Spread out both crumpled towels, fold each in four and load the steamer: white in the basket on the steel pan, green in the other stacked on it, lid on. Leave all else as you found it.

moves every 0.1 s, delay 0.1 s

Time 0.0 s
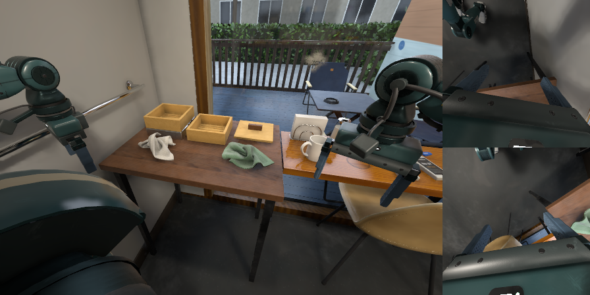C535 R566571315500600500421500562110e603534251 L408575341500600500421500561110e383523271 E538534

hold
R500498500 L500498500
R500492500e500492500 L500492500e500492500
R500483500e500483500 L500483500e500483500
R500476500e500477500 L500476500e500477500
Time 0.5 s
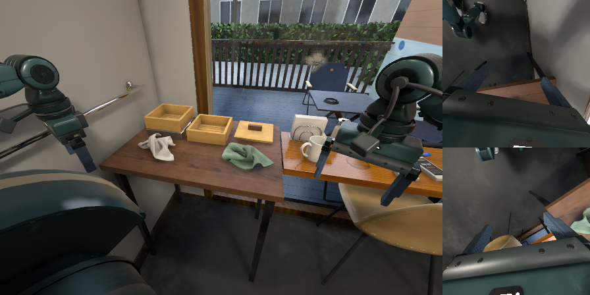C535 R566571315500600500421500562110e602534251 L408574341500600500421500561110e383523271 E538534

R500472500e499475500 L500472500e500476500
R500475500e500476500 L500475500e500477500
R500476500e500476500 L500477500e500477500
R500479500e500478500 L500479500e500477500
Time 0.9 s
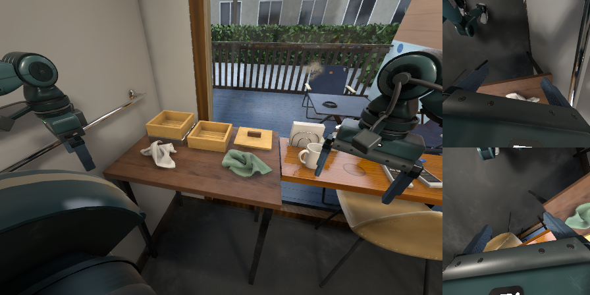C535 R566570315500600500421500562110e602535251 L408573341500600500420500561110e384524271 E538534

R500478500e500478500 L500477500e500477500
R500479500e500478500 L500479500e500478500
R500483500e501480500 L500483500e500479500
R500491500e501488499 L500491500e500486500
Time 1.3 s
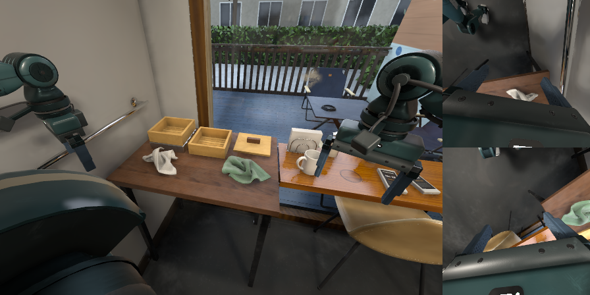C535 R566570315500600500421500562110e602535251 L408574341500600500421500561110e384524271 E538534

hold
hold
hold
hold
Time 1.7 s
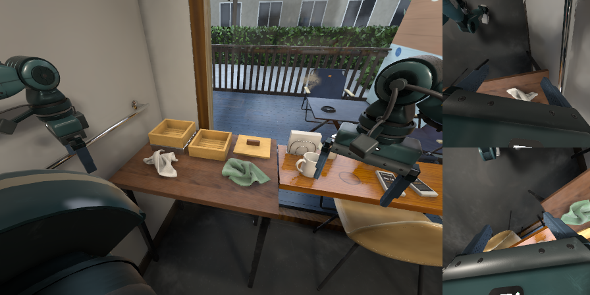C535 R566571315500600500421500562110e603534251 L408575341500600500421500561110e384523271 E538534

L502501503503503501460
L506504508507506503460
L512507515513512505460
L519508521518518506460
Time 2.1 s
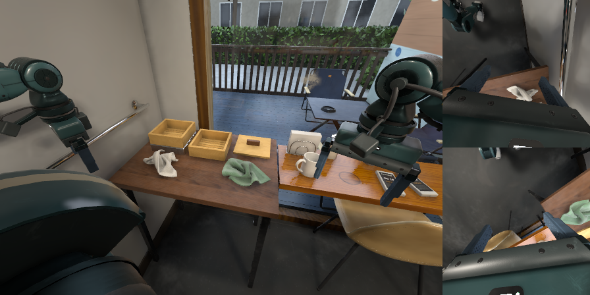C535 R566571315500600500421500562110e603534251 L410576345496599510426491567093e383524270 E538534

L527507526523524507460
L532506527525528507460
L536504526526530506460
L538503524525530505500e497513497
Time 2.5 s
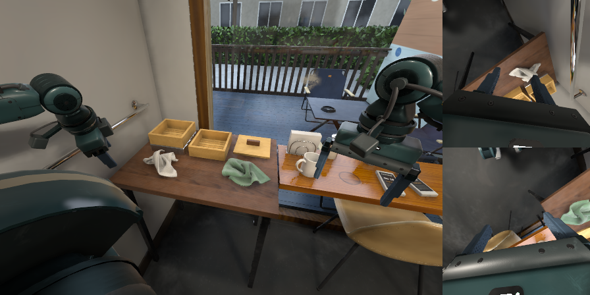C535 R566571315500600500421500562110e602534251 L422579356497590544458459581057e382527269 E538534

L539502522525529504500e497515498
L540501519524529504500e497515499
L540501515524529504500
L541502512523529504500
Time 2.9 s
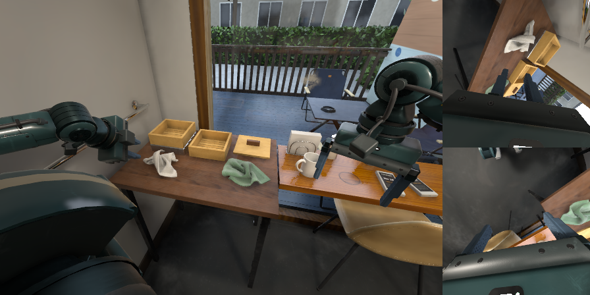C535 R566571315500600500421500562110e603534251 L439580364516570570494430571035e381533269 E538534

L541502507523529504500
L541501503523529504500e499515504
L541501499523529505500e499521505
L542501496524530506500
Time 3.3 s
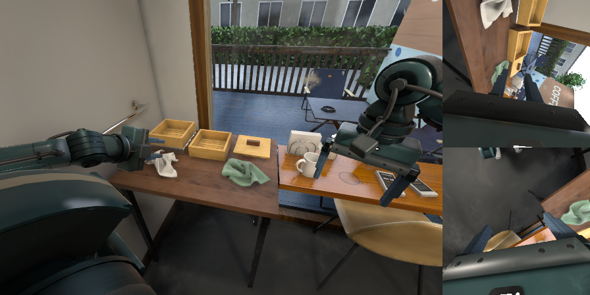C535 R566571315500600500421500562110e603534251 L454581366540550577521413545035e381537271 E538534

L543501493524530507500
L543501489525530508500
L542501486526530508500
L539502485526530509500
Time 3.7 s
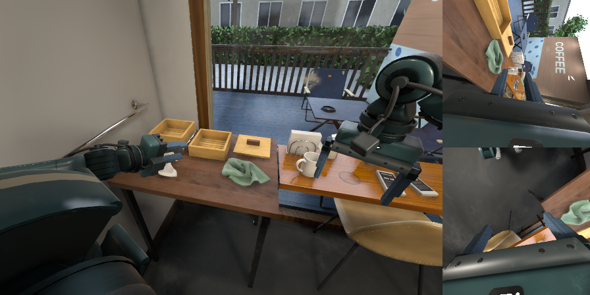C535 R566571315500600500421500562110e602534251 L472581363567530568541409499035e381545275 E538534

L536502484527530510500
L533503484527530511500
L529504485527530511500
L527506486527530512500
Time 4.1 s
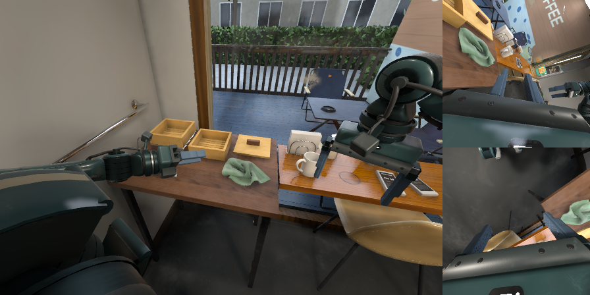C535 R566571315500600500421500562110e602534251 L488582356590520539541430441035e384549288 E538534

L524507487527531512500
L523507488526531512500
L521507490525531512500
L521508492523531513500
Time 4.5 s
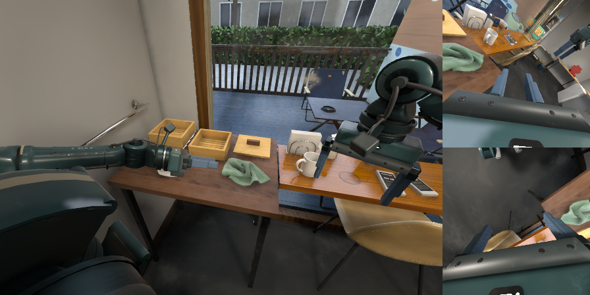C535 R566571315500600500421500562110e602534251 L498585351596528505515465408035e390546303 E538534

L520509493522530514500
L520509494521530514500
L519509493520530515500
L519508492519531517500
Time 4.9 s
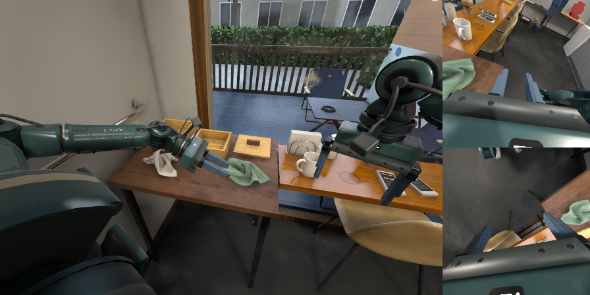C535 R566571315500600500421500562110e602534251 L506589348583550477476494403035e401544319 E538534

L519507490519531518500e539491536
L518506487519531520500e543487533
L516505483519530521500e545482530
L514503481520529523500e548483527
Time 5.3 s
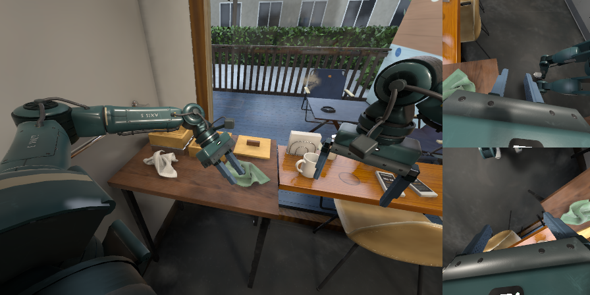C535 R566572315500600500421500562110e603534251 L514592342551578463436505423035e418540333 E538534

L512499481522528523500e548478522
L511496482523526522500
L509494485523522520500
L508492489521518516500
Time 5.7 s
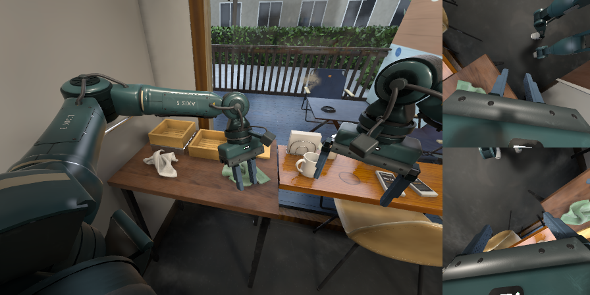C535 R566571315500600500421500562110e602534251 L519591335510597480412500453035e439531340 E538534

L505493493516512511500
L503495496510507506500
L502498499505503502500
R500500500
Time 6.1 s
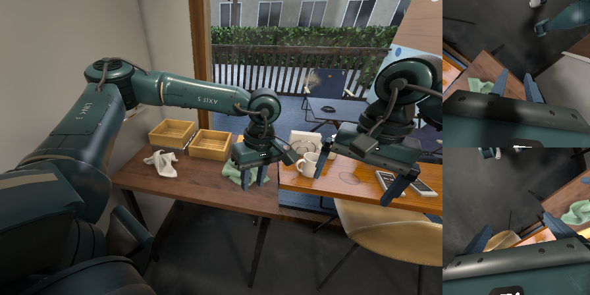C535 R566571315500600500421500562110e602534251 L520589333498600496407497464035e447526341 E538534

L500500500500500500500
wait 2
B505503506
B515509515
B526516527
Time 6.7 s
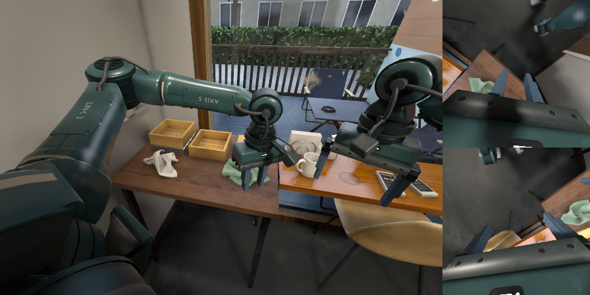C534 R566571315500600500421500562110e603534254 L520588333498600497407497464035e447526343 E538534

B535522537
B543528546
B549532553
B554535558
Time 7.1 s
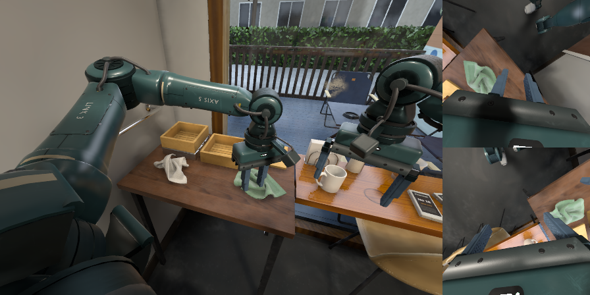C534 R566571315500600500421500562110e602534252 L520589333498600497407497464035e447526342 E538534

B556537561
B556538561
B554536559
B551533555
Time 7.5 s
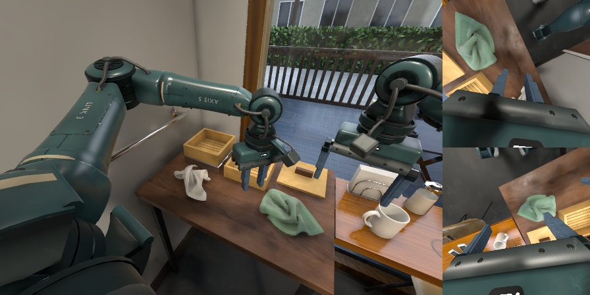C535 R566571315500600500421500562110e602534251 L520589333498600496407497464035e447526341 E538534

L500500499 B545529549
B538525540
B529519531
B519512520
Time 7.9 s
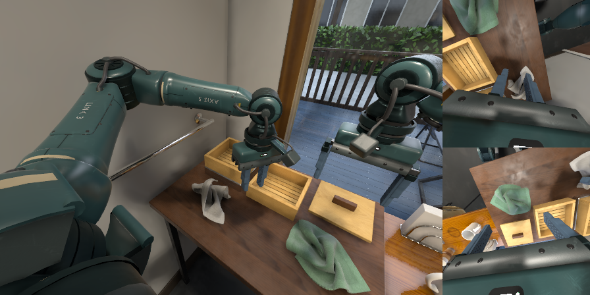C535 R566571315500600500421500562110e602534251 L520589333498600496407497464035e447526341 E538534

B508505509
hold
hold
hold
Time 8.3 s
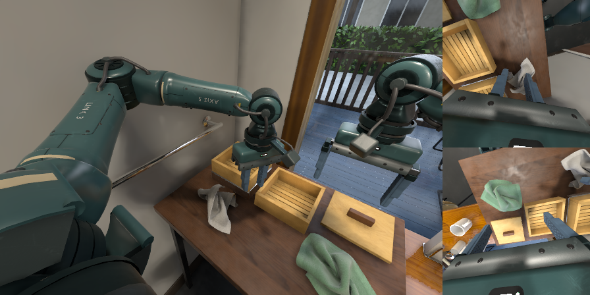C535 R566571315500600500421500562110e602534251 L520589333498600496407497464035e447526341 E538534

hold
hold
hold
E499501
E483509
